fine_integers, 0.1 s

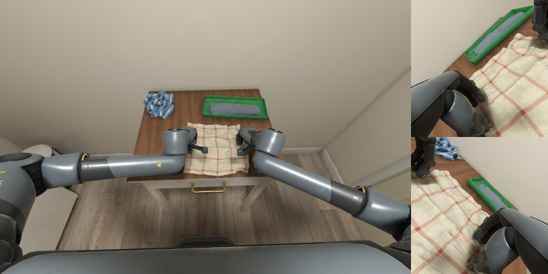R 502 -171 840, 3 0 -100, 99 16 3, 34, tips 17 20 123, 26 71 125, 6 72 124, -15 71 121. L 512 46 842, 3 0 -100, -99 15 -3, 31, tips 17 -24 123, 26 -70 125, 6 -71 124, -15 -71 121. Base. Head -2 54. Camera 123 -2 1440, 59 -2 -81, -3 -100 0
50176,-17131,84037,20281,23737,317,3445,1710,2021,12337,2569,7079,12487,560,7153,12420,-1471,7078,12102,51185,4617,84219,-20323,23716,-293,3085,1702,-2352,12321,2566,-7047,12480,560,-7127,12448,-1472,-7096,12136,0,0,0,-286,9421

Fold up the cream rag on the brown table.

48496,-16779,84423,18585,25106,337,3336,1711,2100,12332,2566,7137,12431,560,7122,12421,-1465,7210,12099,49597,4655,84605,-18628,25087,-311,3288,1718,-2206,12331,2583,-7129,12495,560,-7122,12463,-1474,-7221,12133,9,0,1,-309,9426
